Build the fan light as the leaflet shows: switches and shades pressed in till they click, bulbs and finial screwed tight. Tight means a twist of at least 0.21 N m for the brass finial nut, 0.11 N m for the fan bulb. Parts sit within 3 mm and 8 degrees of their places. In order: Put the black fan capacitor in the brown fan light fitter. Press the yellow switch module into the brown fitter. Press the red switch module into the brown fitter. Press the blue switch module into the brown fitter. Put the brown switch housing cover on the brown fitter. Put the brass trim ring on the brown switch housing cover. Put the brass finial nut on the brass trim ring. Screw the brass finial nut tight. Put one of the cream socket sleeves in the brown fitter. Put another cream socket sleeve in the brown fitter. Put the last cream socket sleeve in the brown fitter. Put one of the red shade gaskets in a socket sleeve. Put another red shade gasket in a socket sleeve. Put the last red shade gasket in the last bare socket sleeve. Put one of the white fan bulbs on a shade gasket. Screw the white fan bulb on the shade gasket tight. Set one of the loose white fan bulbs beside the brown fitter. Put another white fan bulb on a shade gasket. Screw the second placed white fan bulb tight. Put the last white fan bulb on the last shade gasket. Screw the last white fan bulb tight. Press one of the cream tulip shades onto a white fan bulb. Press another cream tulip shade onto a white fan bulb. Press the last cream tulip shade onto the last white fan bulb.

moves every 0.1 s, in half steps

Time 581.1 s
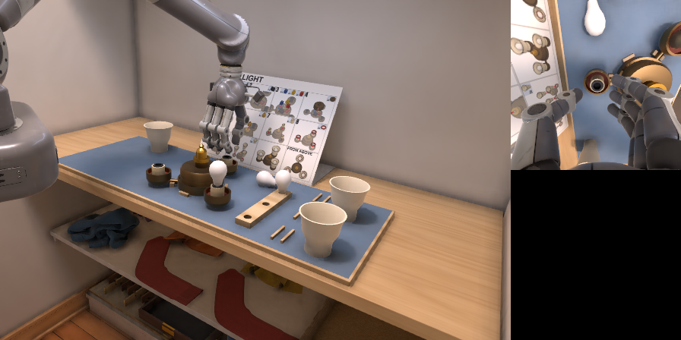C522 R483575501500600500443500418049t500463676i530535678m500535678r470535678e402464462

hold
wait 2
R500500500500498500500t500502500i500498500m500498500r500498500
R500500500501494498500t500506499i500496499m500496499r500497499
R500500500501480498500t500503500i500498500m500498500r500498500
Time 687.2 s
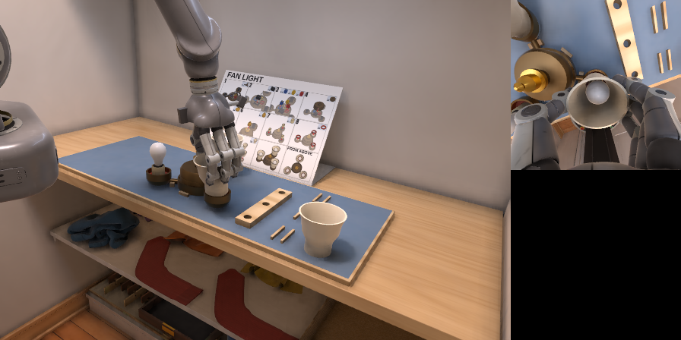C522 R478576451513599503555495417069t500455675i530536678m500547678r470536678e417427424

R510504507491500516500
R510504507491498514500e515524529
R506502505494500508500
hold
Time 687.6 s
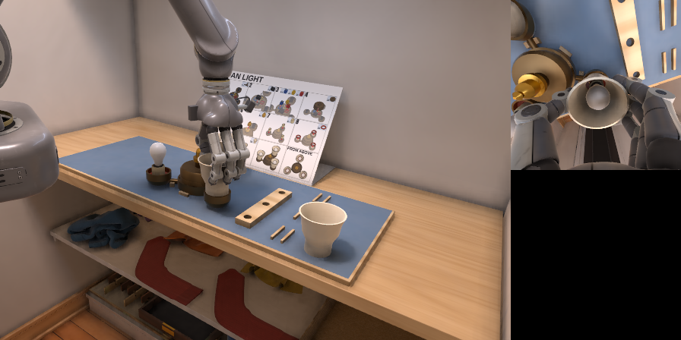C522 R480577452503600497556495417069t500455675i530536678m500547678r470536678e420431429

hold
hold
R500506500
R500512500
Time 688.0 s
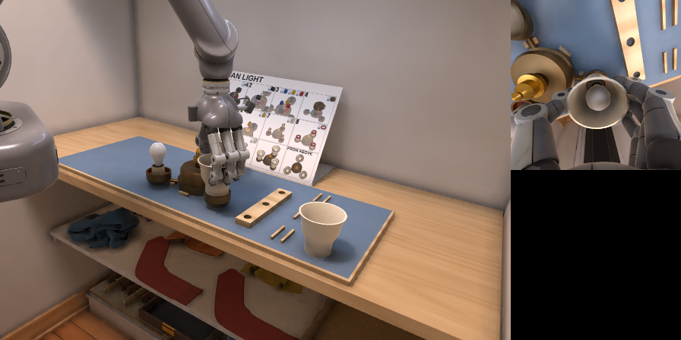C522 R480577452503600497556495417069t500455675i530536678m500547678r470536678e420431430

R501516498
R500516500
R500522500
R500526500t500529493i500486497m500477497
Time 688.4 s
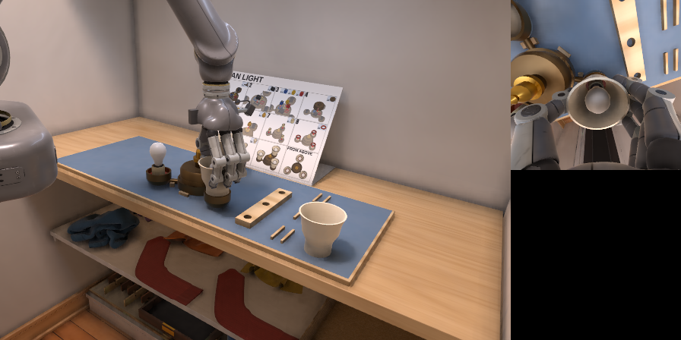C522 R480578452504600497556495417069t500455675i530536678m500547678r470536677e421432431

hold
hold
R498510499
R498500499
R498498499
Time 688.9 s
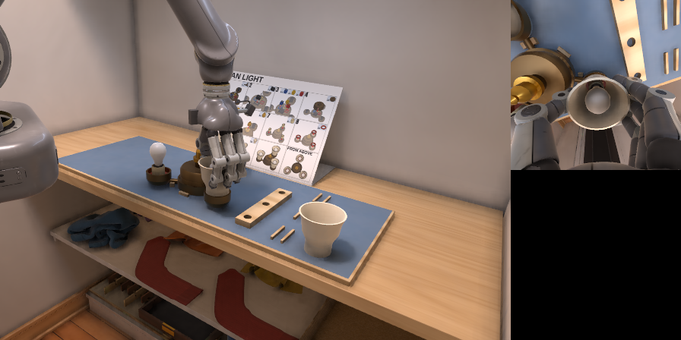C522 R480579452504600497556495417069t500456675i530536678m500548678r470536678e421432430

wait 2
Rt500515498i500493499m500488499r500493499
R500496500t500500499i500499500m500499500r500499500
Rt500499500i500501500m500501500r500501500
R500496500t500498500i500503500m500503500r500503500
R497494501t500497500i500504500m500504500r500504500
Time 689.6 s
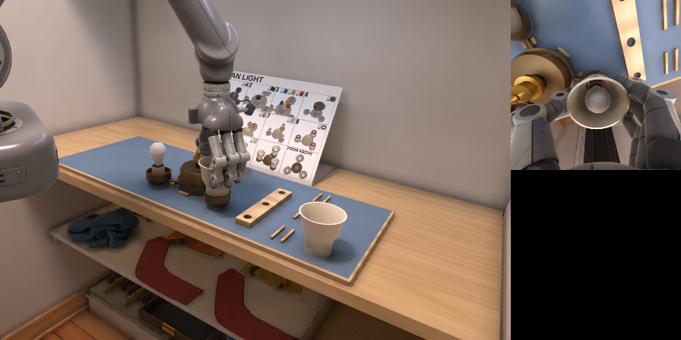C522 R480578452503600497556495417075t500453675i530539678m500550679r470539678e421432430

R500492500t500493500i500512500m500508500r500512500
R500490500t500484500i500524499m500515499r500521499
R500484500t500484501i500524500m500514500r500521500
R500464500i500514500m500507500
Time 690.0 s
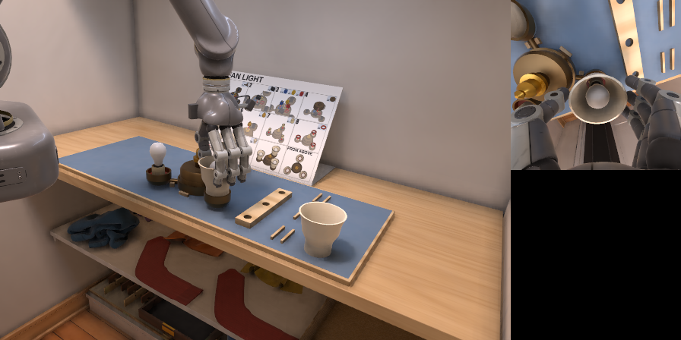C522 R480576452503600497556495417099t500441676i530559678m500563678r470557678e419431429

R501446498t500495500i500504500m500499500r500506500
R504444495t500498500
R514452489500502500500
R537472473499506502500
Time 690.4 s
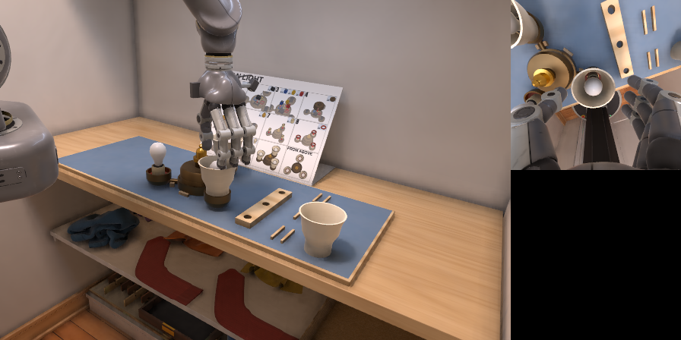C522 R482563450504600497555496416104t500436676i530563678m500563678r470563678e415426422

R560490451499512502500
R586498432501516503500
R603500420504520502500
R609502411504522502500
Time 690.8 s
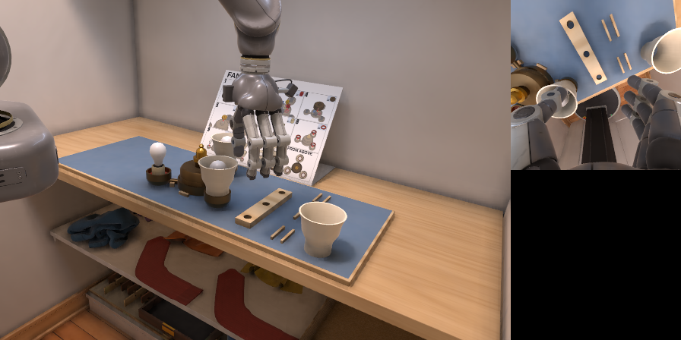C522 R502563435502600498543498410104t500436676i530563678m500563678r470563678e426428421

R610504410502520501500
R611510412502520501500
R606518414502520501500
R589528426502518501500
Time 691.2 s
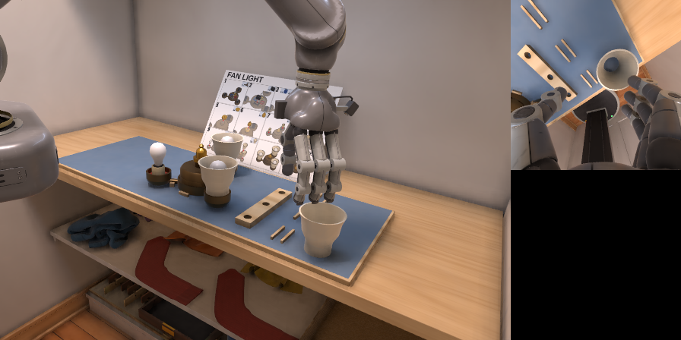C522 R526566416499600499529500404104t500436676i530563678m500563678r470563678e445436419

R570532444501514498500
R542524466501508498500
R518514484501504498500
R506504496
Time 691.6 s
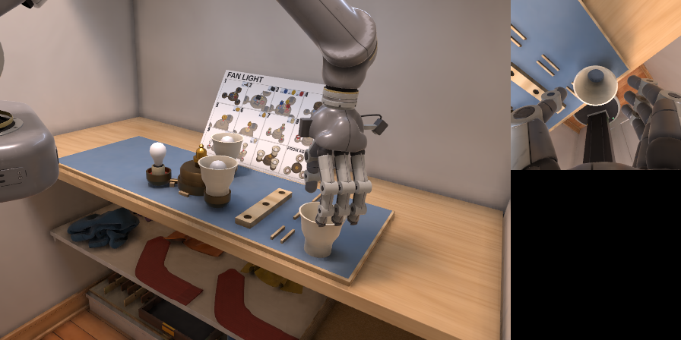C522 R534571409499600500523500403104t500436676i530563678m500563678r470563678e455443417

hold
R499500502
hold
R500502500
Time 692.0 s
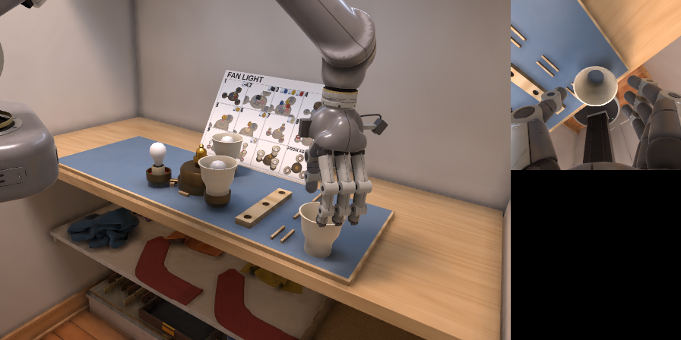C522 R534571409500600500523500403104t500436676i530563678m500563678r470563678e455443417

R503514503
R504530506
R502544505
R499548502
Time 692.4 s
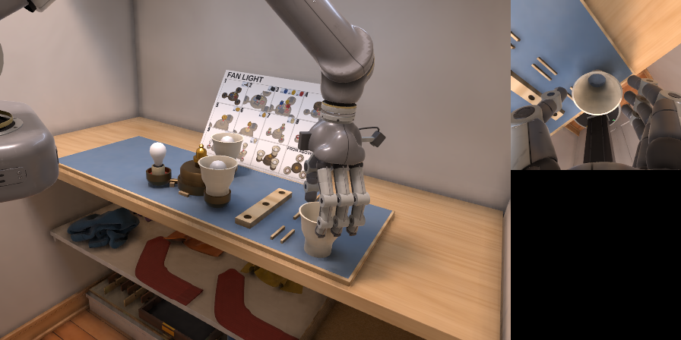C522 R535578410499600500523500403104t500436676i530563678m500563678r470563678e458447419

R500540500
R501530498
R500520500
R500512500
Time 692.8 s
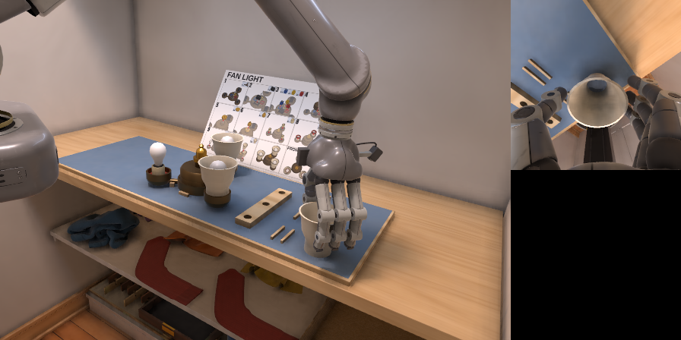C522 R535584410499600500523500403104t500436676i530563678m500563678r470563678e461450419

hold
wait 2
Rt500508500i500492500m500492500r500491500
Rt500512500i500489500m500488500r500488500
Ri500488500m500488500r500488500
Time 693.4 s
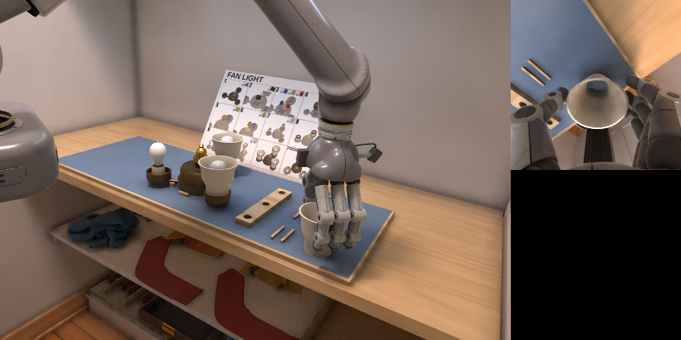C522 R535585410500600500523500403097t500439676i530559678m500559678r470558678e461451419

Ri500488500m500488500r500488500
Rt500504500i500488500m500488500r500488500
Rt500504500i500488500m500494500r500488500
Rt500510500i500488500m500503500r500488500
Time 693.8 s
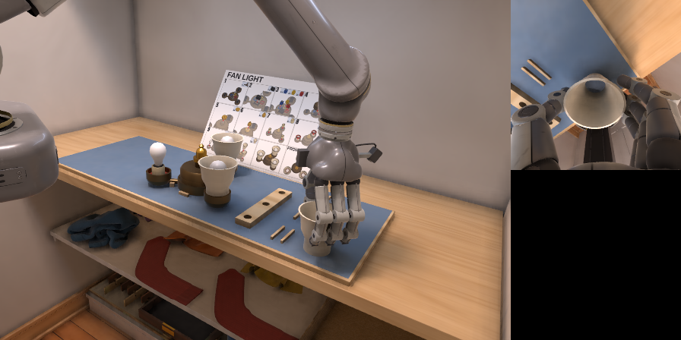C522 R535584410500600500523500403074t500447676i530543678m500545678r470542678e461451419

Rt500504500i500499500m500497500r500499500
Rt500514498i500497499m500489498r500497499
Rt500522496i500492498m500480497r500492498
R500496500t500525494i500489497m500480496r500489497
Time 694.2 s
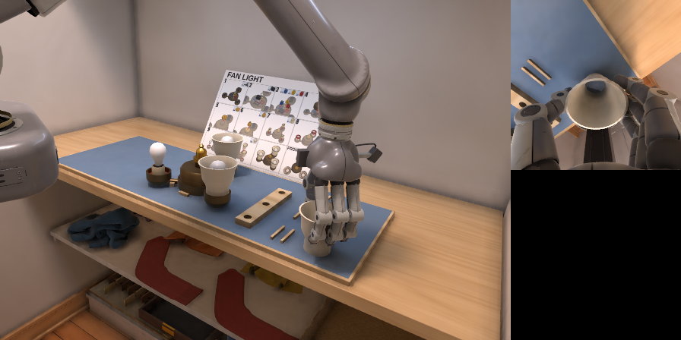C522 R535585410500600500523500403069t500454676i530536678m500546678r470537677e461451419

R497490501t500529493i500486497m500473495r500484497
R490472507m500472495
R477446516i500488498
R454418534498500499500i500489498
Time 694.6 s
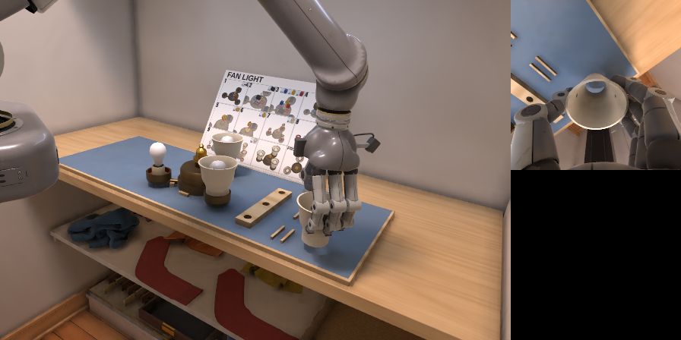C522 R534580411500600500523500403068t500455675i530534677m500546678r470536677e457446419

R427400554
R407400567
R396414573497502501500
R392438578
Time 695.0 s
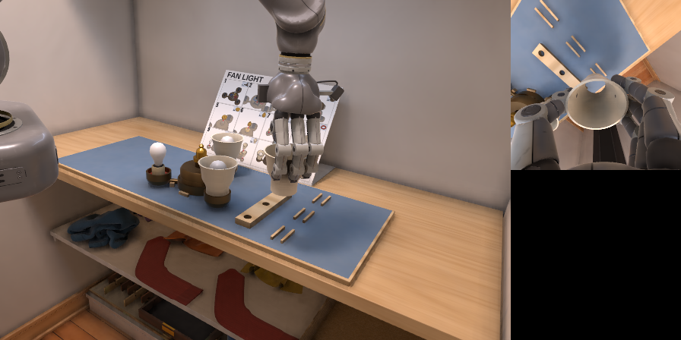C522 R513557425501600499522499403068t500455675i530534677m500546678r470536678e433430419

R391466580
R391488580497500503500
R391498580
R391500580497502501500
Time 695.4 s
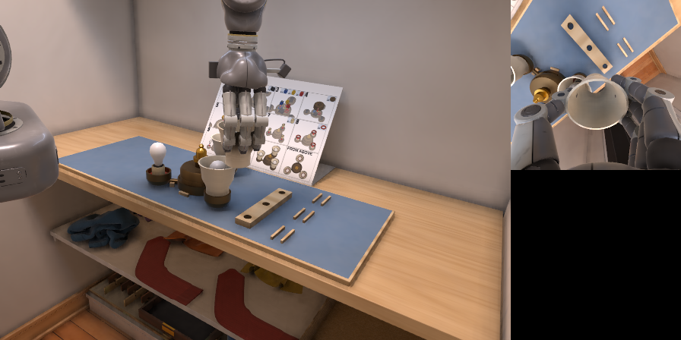C522 R489553443501600498522498402068t500455675i530534677m500546678r470536678e415423417

R392498578
R392500578
R392500578499500502500
R393500579
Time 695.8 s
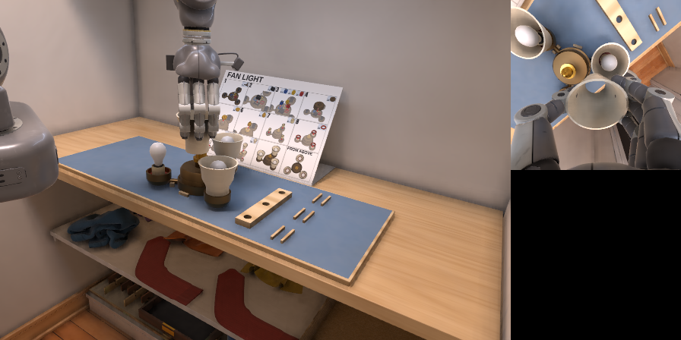C522 R468553458501600497521497402068t500455675i530534677m500546678r470536678e403421416

R394500577499502502500
R405502568497502501500
R421506556
R444506540
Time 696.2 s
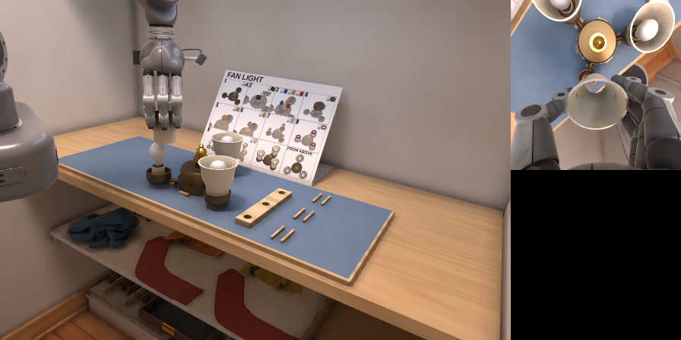C522 R443553475502600495520495402068t500455675i530534677m500546678r470536678e394422419

R470504522
R490502508
hold
hold
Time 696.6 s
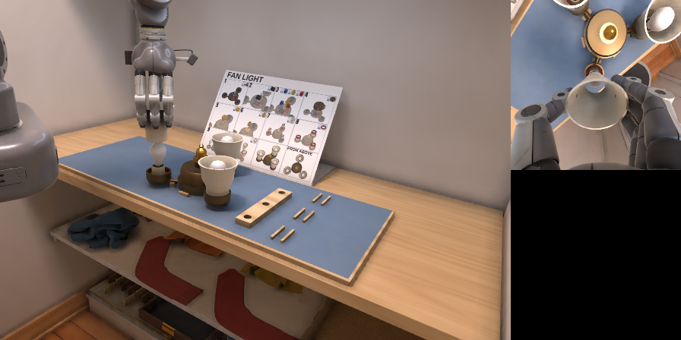C522 R439554478501600495520495402068t500455675i530534677m500546678r470536678e393423420

hold
hold
hold
R501506498
R503516499
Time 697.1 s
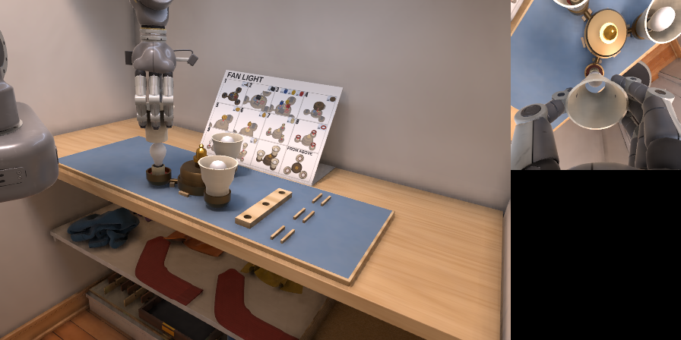C522 R439554478501600495520495402068t500455675i530534677m500546678r470536678e393423420

R501532498501500498500
R498546499503500495500
R496556500504500486500
R494558499504500482500
